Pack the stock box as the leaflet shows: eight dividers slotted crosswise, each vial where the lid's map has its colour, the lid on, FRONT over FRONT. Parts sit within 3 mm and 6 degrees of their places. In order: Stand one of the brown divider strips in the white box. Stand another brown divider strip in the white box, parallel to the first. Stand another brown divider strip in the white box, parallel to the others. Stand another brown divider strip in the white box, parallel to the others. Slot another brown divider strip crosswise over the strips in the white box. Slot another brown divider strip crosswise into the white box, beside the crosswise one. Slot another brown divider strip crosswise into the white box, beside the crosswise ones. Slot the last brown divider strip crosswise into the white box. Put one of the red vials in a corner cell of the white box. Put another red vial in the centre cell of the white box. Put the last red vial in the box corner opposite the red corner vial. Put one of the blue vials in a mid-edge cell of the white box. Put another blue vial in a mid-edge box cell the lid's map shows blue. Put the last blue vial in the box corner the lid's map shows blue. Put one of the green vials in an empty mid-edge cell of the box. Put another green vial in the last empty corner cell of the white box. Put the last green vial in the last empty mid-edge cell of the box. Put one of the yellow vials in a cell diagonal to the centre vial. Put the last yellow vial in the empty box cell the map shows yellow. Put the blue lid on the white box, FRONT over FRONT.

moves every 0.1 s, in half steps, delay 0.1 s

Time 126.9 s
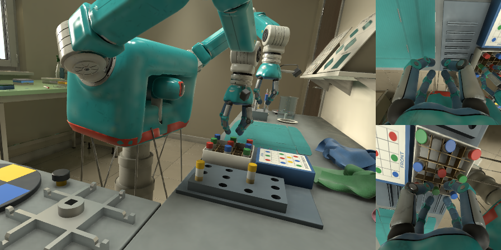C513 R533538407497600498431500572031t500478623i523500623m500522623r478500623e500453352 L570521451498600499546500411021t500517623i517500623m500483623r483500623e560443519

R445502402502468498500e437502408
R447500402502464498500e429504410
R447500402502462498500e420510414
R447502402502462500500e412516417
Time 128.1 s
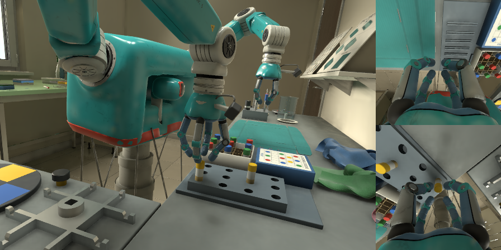C513 R511543365499600500405499532031t500478623i523500623m500522623r478500623e463460318 L570521451498600499546500411021t500517623i517500623m500483623r483500623e560443519

R498498500t500504500i495500500m500496500r504500500
R500510500t500505500i494500500
R500520502498498498500t500505500i494500500m500496500r505500500
R500520502t500505500i494500499m500495500r505500500
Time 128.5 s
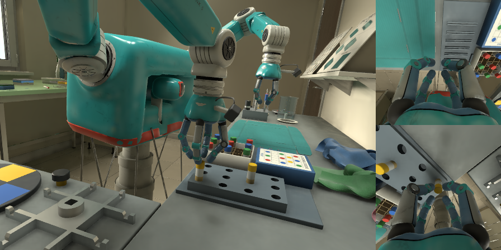C513 R511546365500600500405500532022t500483623i517500624m500519623r482500623e464461318 L570521451498600499546500411021t500517623i517500623m500483623r483500623e560443519

R498514502t500505500i494500499r505500500
R498506500t500505500i494500500m500495500r505500500
Rt500505500i495500500m500495500r505500500
Rt500502498i496500498m500496498r504500498
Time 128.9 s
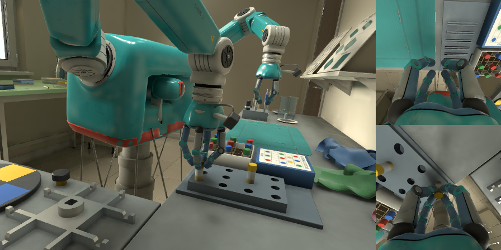C513 R511547365500600500405500532015t500487624i513500624m500516624r485500624e465462317 L570521451498600499546500411021t500517623i517500623m500483623r483500623e560443519

Rt500507496i489500494m500489494r511500494
Rt500512493i482500489m500482490r518500489
R500494502t500513493i481500488m500481489r520500488
R498476502
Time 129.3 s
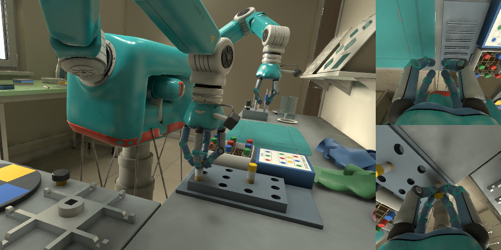C513 R511546365500600500405500532012t500489623i512500622m500515623r486500623e465462318 L570521451498600499546500411021t500517623i517500623m500483623r483500623e560443519

R498452500
R498426500t500511493i483500489e470468507
R504412504e472462511
R517428525
